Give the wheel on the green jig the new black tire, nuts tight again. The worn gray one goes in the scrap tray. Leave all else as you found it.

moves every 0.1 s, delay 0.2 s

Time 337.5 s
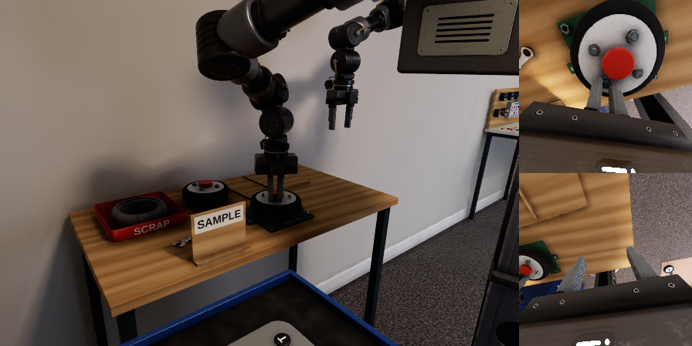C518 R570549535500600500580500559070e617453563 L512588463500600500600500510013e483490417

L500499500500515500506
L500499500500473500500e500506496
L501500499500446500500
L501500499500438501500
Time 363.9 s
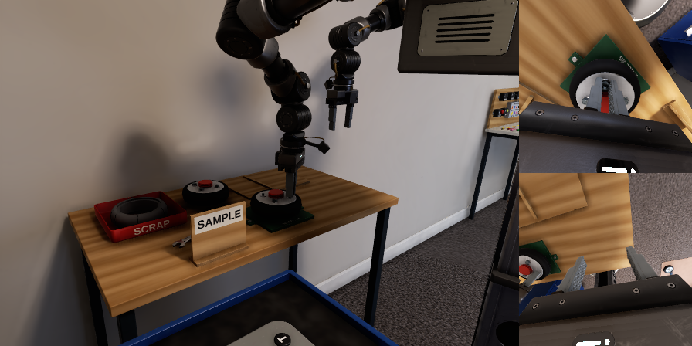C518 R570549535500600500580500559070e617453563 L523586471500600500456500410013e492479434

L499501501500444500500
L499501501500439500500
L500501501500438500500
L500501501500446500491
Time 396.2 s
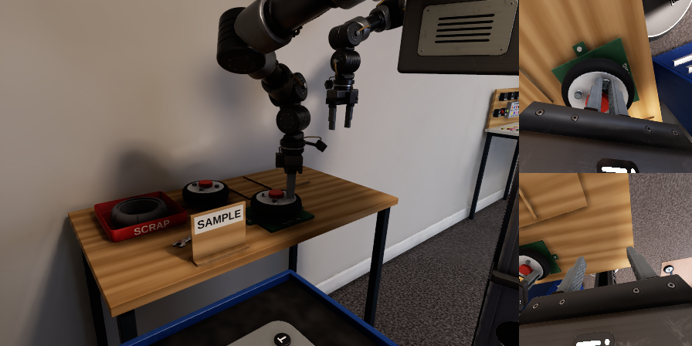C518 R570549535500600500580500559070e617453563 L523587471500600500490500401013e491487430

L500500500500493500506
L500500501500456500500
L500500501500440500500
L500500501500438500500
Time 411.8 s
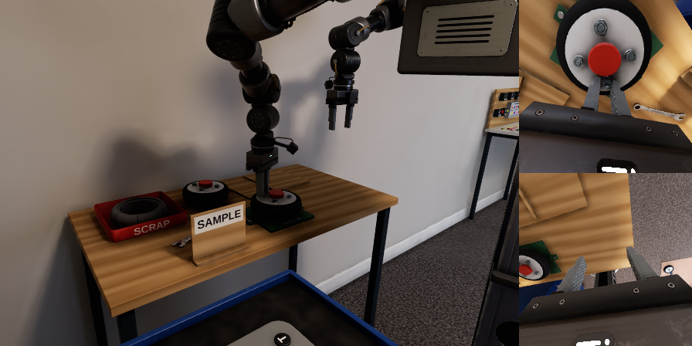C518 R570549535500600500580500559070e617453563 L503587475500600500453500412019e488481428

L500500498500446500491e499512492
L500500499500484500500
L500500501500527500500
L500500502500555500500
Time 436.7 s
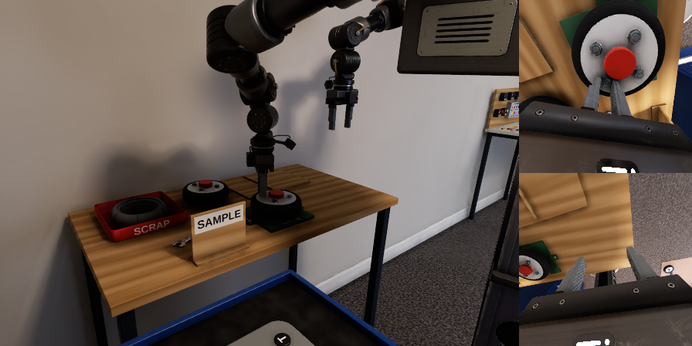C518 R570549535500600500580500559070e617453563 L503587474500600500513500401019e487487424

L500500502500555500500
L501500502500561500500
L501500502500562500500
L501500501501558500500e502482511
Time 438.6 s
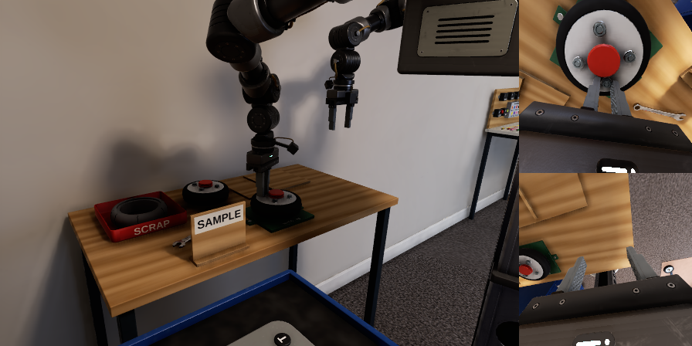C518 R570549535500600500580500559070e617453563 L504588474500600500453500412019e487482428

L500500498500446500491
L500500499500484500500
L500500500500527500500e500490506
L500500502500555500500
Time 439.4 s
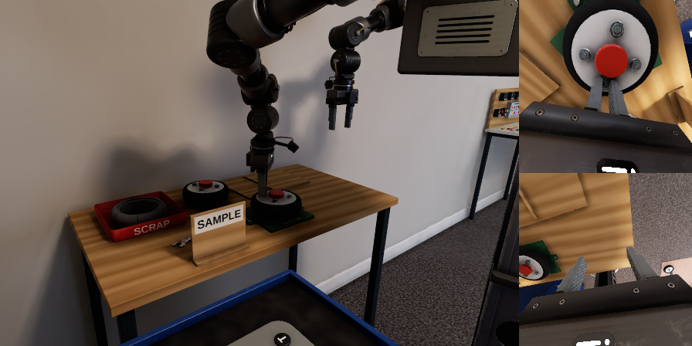C518 R570549535500600500580500559070e617453563 L503588474500600500472500404013e487485426

L500499501501521500500
L500499501500520500500
L500499501500515500506
L500499500500490500500
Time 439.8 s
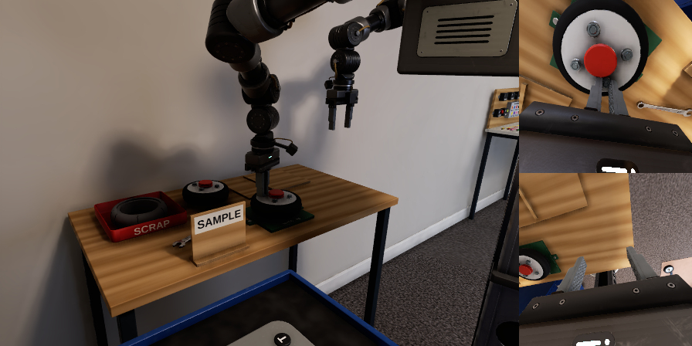C518 R570549535500600500580500559070e617453563 L503588474500600500445500416013e487482428

L500499500500461500500e498508494
L499500498500443500500
L500501498500439500500
L500501498500439500500
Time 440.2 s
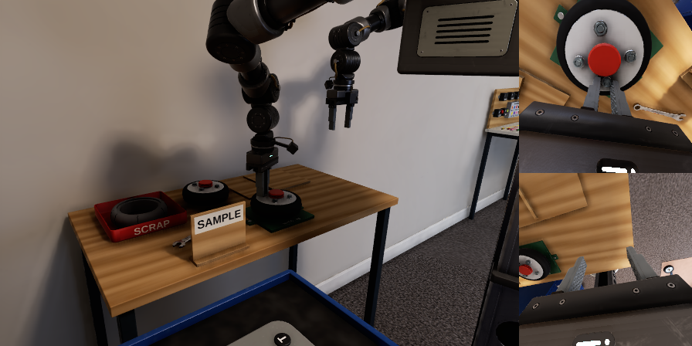C518 R570549535500600500580500559070e617453563 L503587475500600500463500407019e487483427

L500500498499446500491
L500500499500484500500
L500500501500526501500e501490506
L500500502500554500500
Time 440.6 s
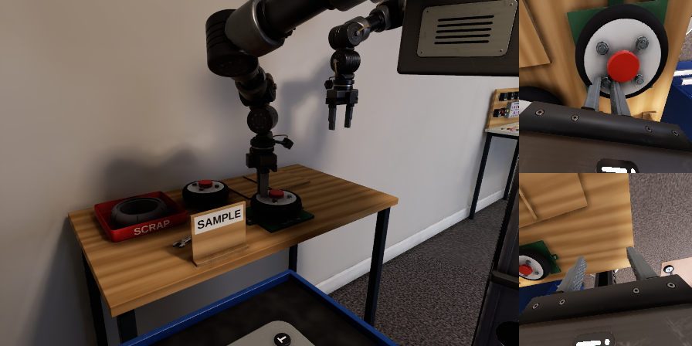C518 R570549535500600500580500559070e617453563 L503588474501600500535500406013e487489423

L500500502500559500500
L500500501500547500500
L500500501501532500500
L500500501500523500500
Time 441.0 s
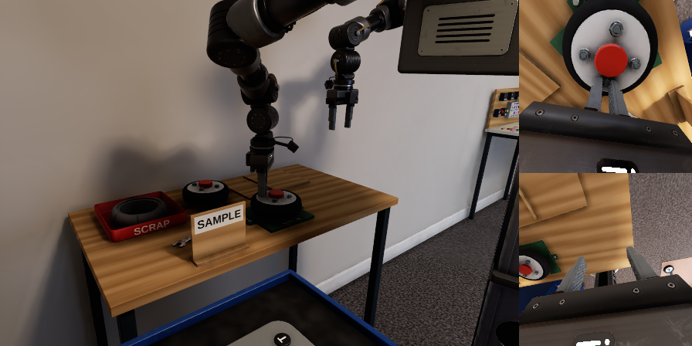C518 R570549535500600500580500559070e617453563 L503588474500600500471500404013e487485426

L500500500500495500500
R500500500
L500500500500488500500
L500500500
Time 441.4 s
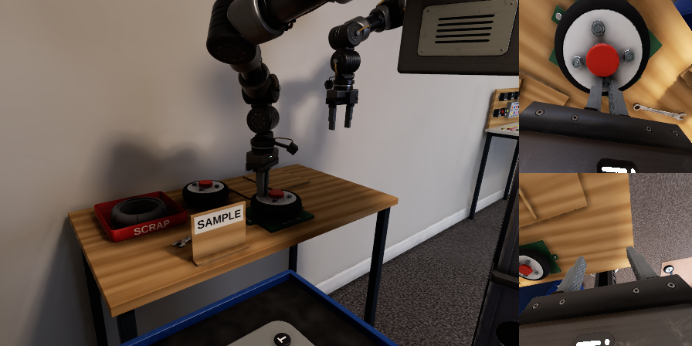C518 R570549535500600500580500559070e617453563 L503588474500600500458500409013e488483427

hold
L500500500500499500510
L500500500500500500506
hold
L500500500500500500500
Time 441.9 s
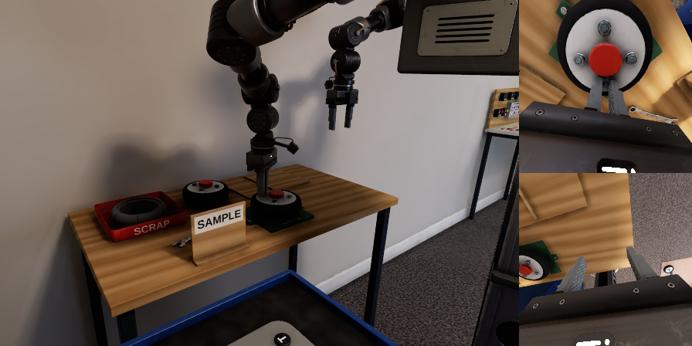C518 R570549535500600500580500559070e617453563 L503588474500600499461500408013e487484427

hold
hold
L500488499
L500474499
L499457500
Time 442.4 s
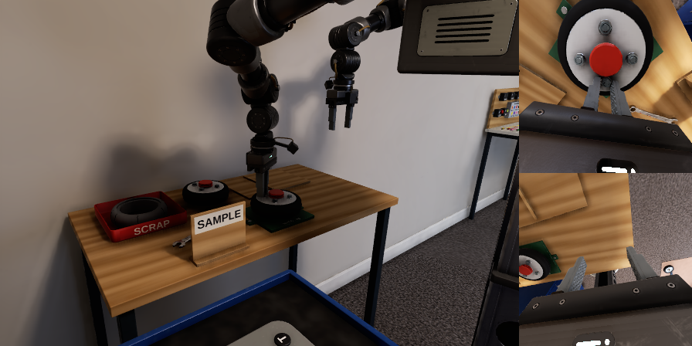C518 R570549535500600500580500559070e617453563 L503588474500600499462500408019e487484427

L497450497500497500511
L488453490500488500500
L476465480500477500500e477477474
L466481472500467500500e476489466
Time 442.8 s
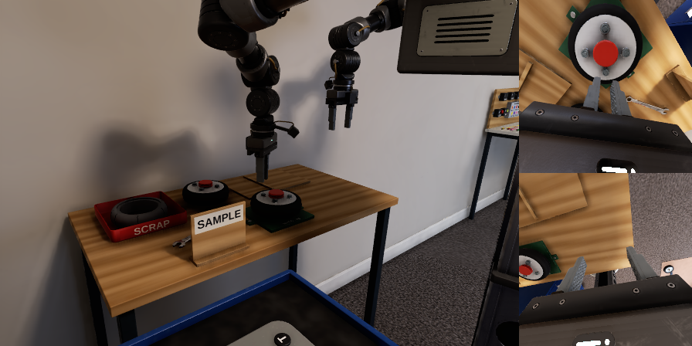C518 R570549535500600500580500559070e617453563 L503574474500600500462500407019e483475425

L459493468500461499500e476496460
L457500465500459499500
L457501465500459500500
L458500466499459500500
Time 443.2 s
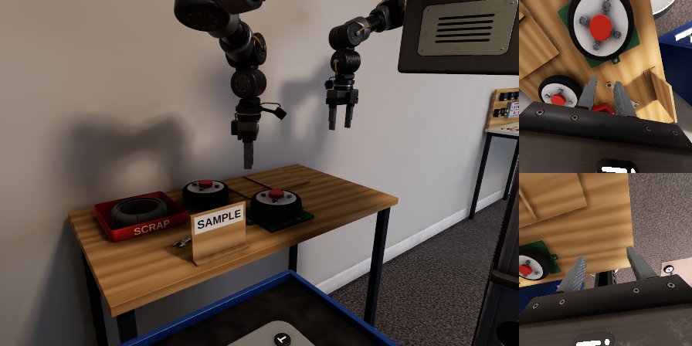C518 R570549535500600500580500559070e617453563 L491564465500600500501500400030e474469413

L458500466499458500500
L459501467500460500500
L462505469500463501500
L470515475500471500500
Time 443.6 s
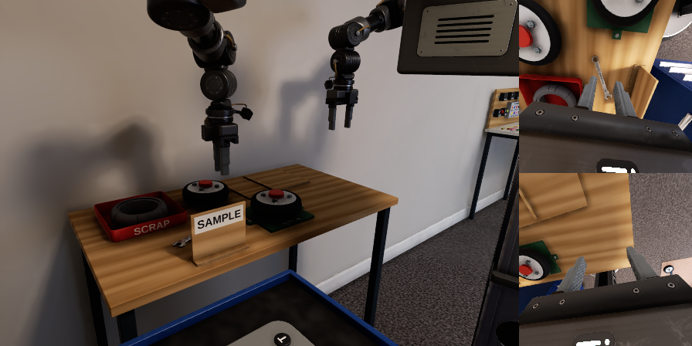C518 R570549535500600500580500559070e617453563 L475564452501600500554500416030e467470397

L479524483500480500500
L489532491500489500500
L495535497500494501500
L499538499e507520509
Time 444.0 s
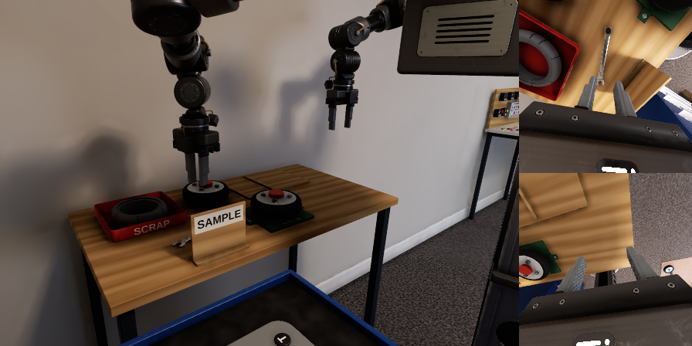C518 R570549535500600500580500559070e617453563 L462569442501600500583500444030e465475387

L500537500
L500533500
L501526500
L500515500
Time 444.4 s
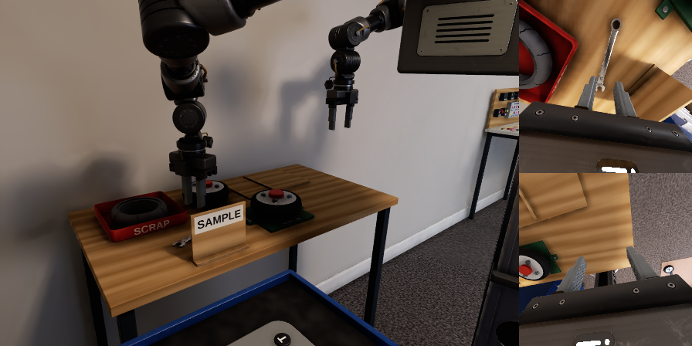C518 R570549535500600500580500559070e617453563 L461584441500600500586500449030e468482389

hold
hold
hold
L500511500500501500500
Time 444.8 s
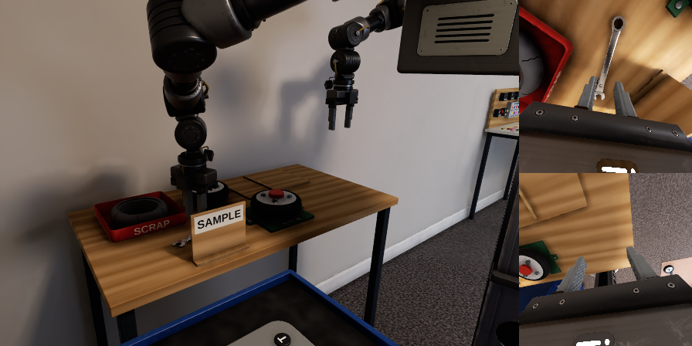C518 R570549535500600500580500559070e617453563 L461591441500600500586500449030e470487391

L499522501500502500500
L499528501
L499525502500501500500
L499519500500501500500
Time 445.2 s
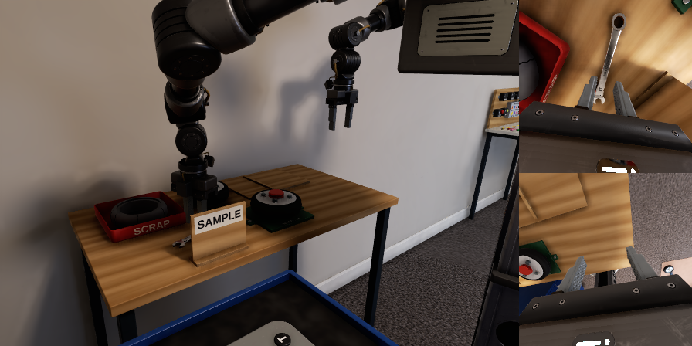C518 R570549535500600500580500559070e617453563 L461596441500600500585500447030e471489392

L500512500
L500506500
hold
hold
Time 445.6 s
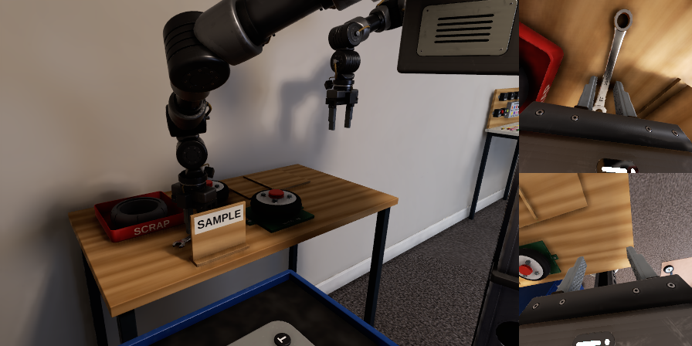C518 R570549535500600500580500559070e617453563 L461603441500600500584500446030e474494395

L500500500500500500471
hold
hold
hold
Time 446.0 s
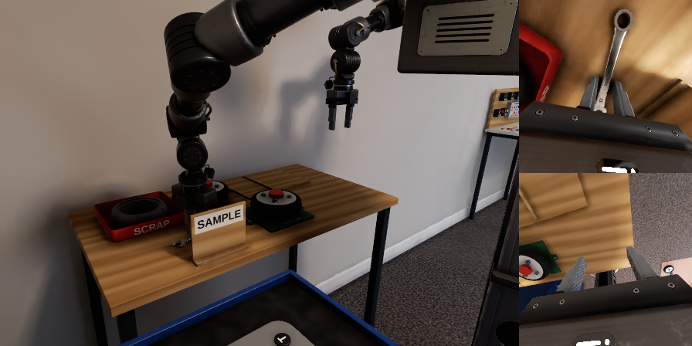C518 R570549535500600500580500559070e617453563 L461603441500600500584500446019e475495396

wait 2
L500491500
L500481500
L500467500
L500457499
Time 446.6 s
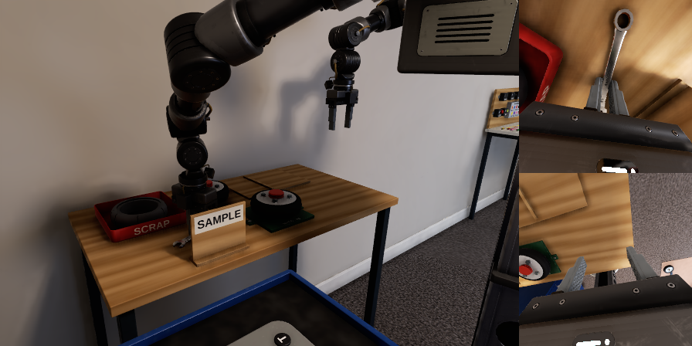C518 R570549535500600500580500559070e617453563 L461602441500600500584500446013e474495395

L500448500e484466487
L500443501e485462490
L503442504500496500500
L507444510500490500500
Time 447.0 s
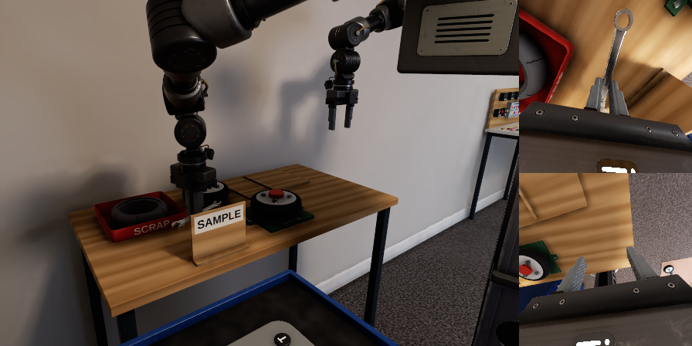C518 R570549535500600500580500559070e617453563 L461587441500600500584501446013e469485390

L514459522501479499500
L521476533501468499500e505491525
L525491540501461499500e509496533
L526497543502459500500e512502537
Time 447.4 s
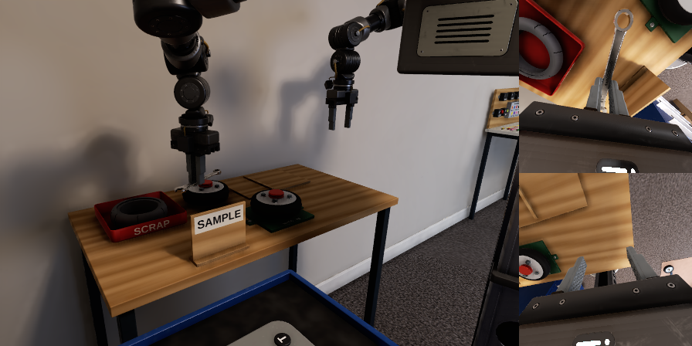C518 R570549535500600500580500559070e617453563 L463567445499600501591501458013e465473389

L526500543502459500500e514503536
L526499543502459501500e517502539
L526500541502459502500e519501539
L526500540502459502500e522501541
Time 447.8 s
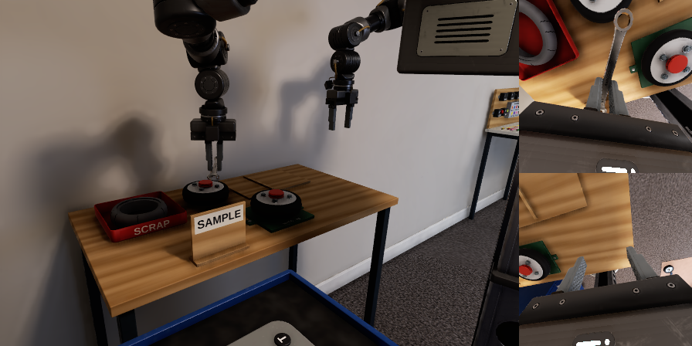C518 R570550535500600500580500559070e617453563 L473564461499600503600501510013e470474403

L525502540502461502500e525503540
L522505536502465501500e526508538
L516516526501474501500e524516528
L510526516501483501500e520519519
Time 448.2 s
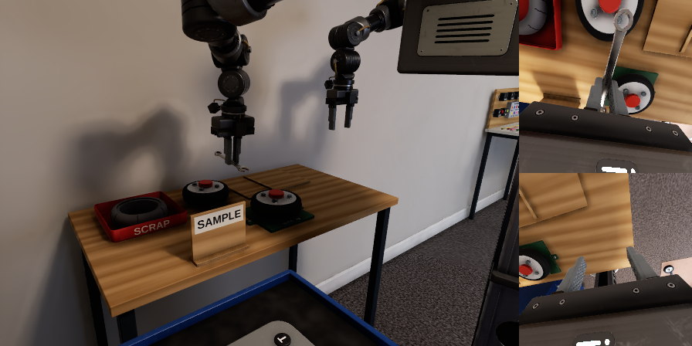C518 R570549535500600500580500559070e617453563 L483564477495600503580502560013e478474419

L504534507501491501500
L501535502
L500532500
L500526500
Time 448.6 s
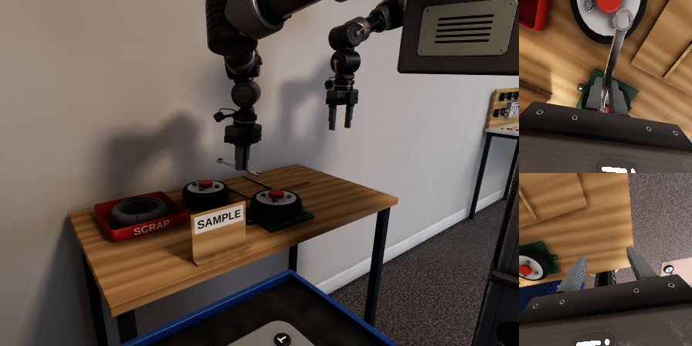C518 R570550535500600500580500559070e617453563 L487572485493600502562502578013e487481428

L500515500
hold
hold
hold
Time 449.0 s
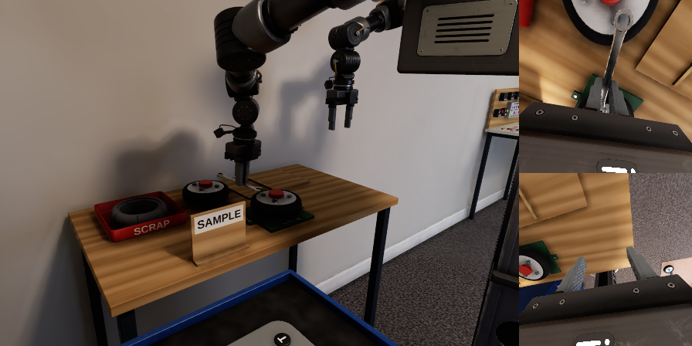C518 R570549535500600500580500559070e617453563 L487584485493600503561502579013e491487429

hold
L500502501500502500500
L501505502500505500500
L502507502500506500500
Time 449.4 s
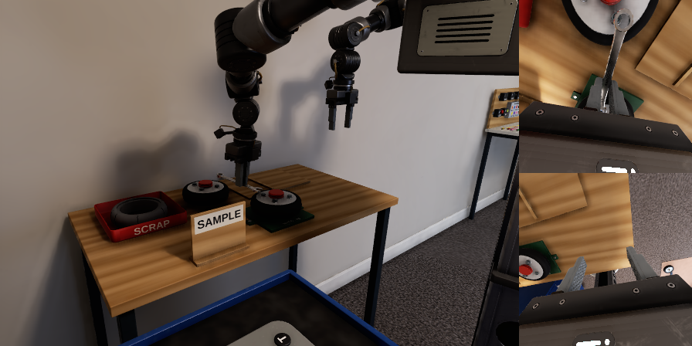C518 R570549535500600500580500559070e617453563 L487584485492600503561502579013e491487429

L502506501499505500500
L504503499
L508501497500501500500
L510500495
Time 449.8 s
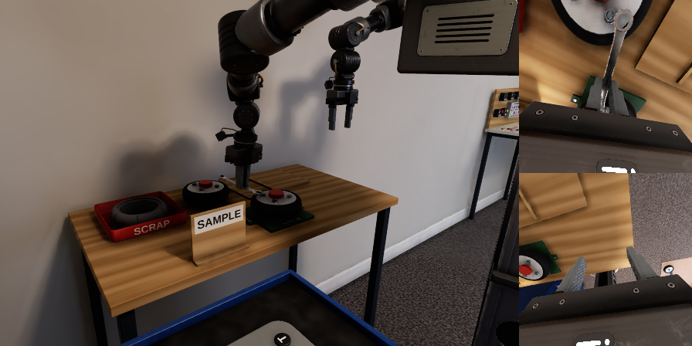C518 R570549535500600500580500559070e617453563 L488586485493600503566503575013e492488430

L510500495
L506499497
hold
hold
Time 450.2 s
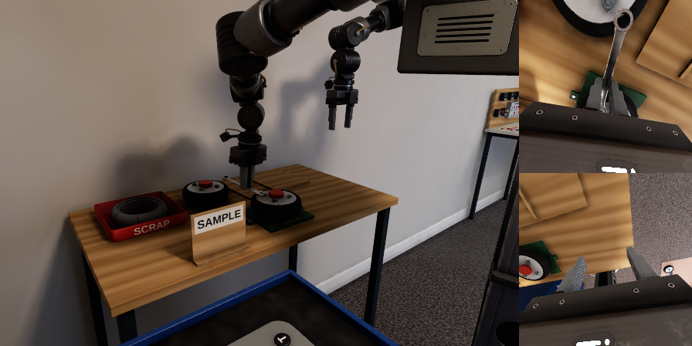C518 R570549535500600500580500559070e617453563 L491586484493600503566502575013e491489428

L503500502500508499500
L506500505500515500500
L508499507500520500500
L509499507500520500500
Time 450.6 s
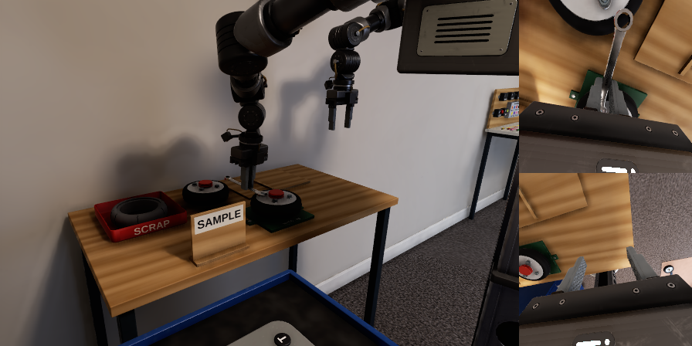C518 R570549535500600500580500559070e617453563 L492586485493600504571502571013e491489428

L510499506500521500500
L510499505500521500500
L511500505500521500500
L511500504500520500500
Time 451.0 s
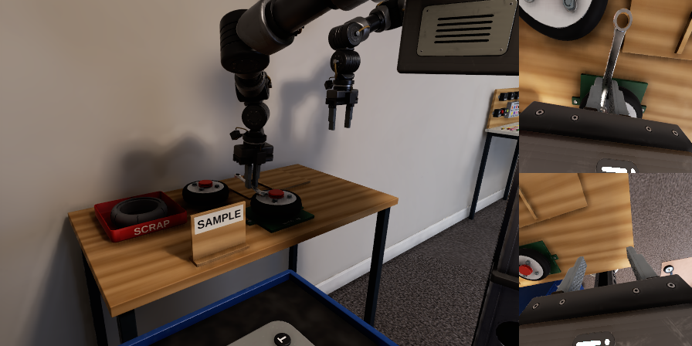C518 R570549535500600500580500559070e617453563 L495586487494600506587502550013e493488430

L511499503500521500500
L512499503500521500500
L512500502499521500500
L512500501499521500500
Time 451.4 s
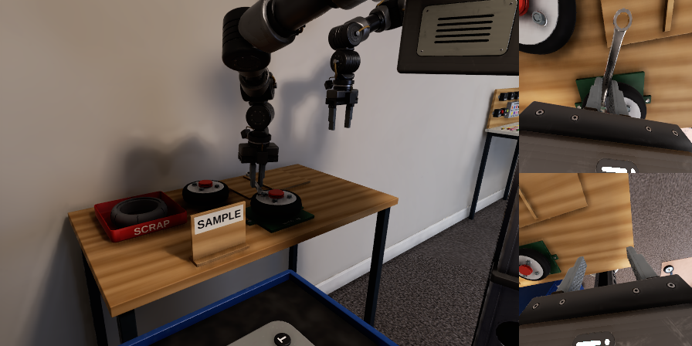C518 R570549535500600500580500559070e617453563 L499586489496600507597503524013e494487432

L512499500500520500500
L512499499500520499500e500493504
L512500498500520499500
L513499498500521499500
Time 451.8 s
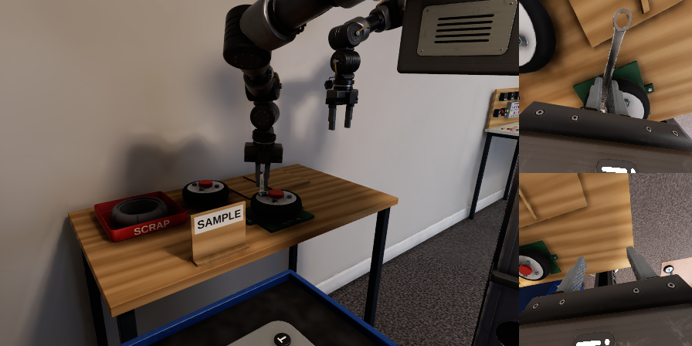C518 R570549535500600500580500559070e617453563 L503586490497600508600503501013e494485433

L512499497500521500500
L512500496500521500500
L512500495499521500500
L511500495499520500500
